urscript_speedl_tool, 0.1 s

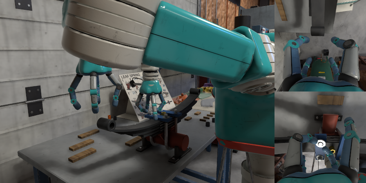R 47 220 780, 0 100 -1, 99 0 13, 21, tips 0 -18 111, 79 0 121, 0 17 111, -80 0 120. L -107 120 518, 1 100 0, 99 -1 13, 77, tips 0 45 123, 45 0 123, 0 -45 123, -45 0 123. Base. Camera 381, 0 17 98, 100 3 0

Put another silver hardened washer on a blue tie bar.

speedl(in_tool([0.002, -0.006, 0.006, 0.00, 0.00, 0.00]), a=5) # right
rq_move(242) # right
set_thumb([0.000, 0.000, 0.000]) # right
set_index([0.000, 0.000, 0.000]) # right
set_middle([0.000, 0.000, 0.000]) # right
set_ring([0.000, 0.000, 0.000]) # right
speedl(in_tool([0.000, 0.000, 0.000, 0.00, 0.00, 0.00]), a=5) # left
rq_move(100) # left
set_thumb([0.000, 0.000, 0.000]) # left
set_index([0.000, 0.000, 0.000]) # left
set_middle([0.000, 0.000, 0.000]) # left
set_ring([0.000, 0.000, 0.000]) # left
set_base([0.000, 0.000, 0.00])
